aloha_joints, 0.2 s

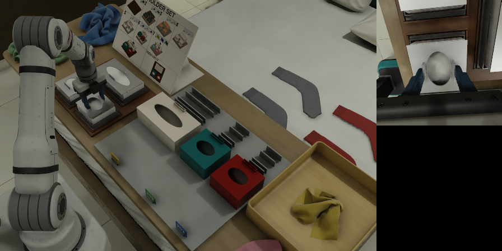R joints -48 43 98 0 39 -42, 434 418 85, 0 0 -100, 100 1 0, 57. Torso joints 537. Camera 32 -579 1145, 43 49 -76, 76 -66 0
[-0.842, 0.750, 1.717, -0.004, 0.674, -0.741, 0.52, 0.537]

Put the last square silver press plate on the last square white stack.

[-0.842, 0.766, 1.719, -0.004, 0.656, -0.741, 0.40, 0.537]
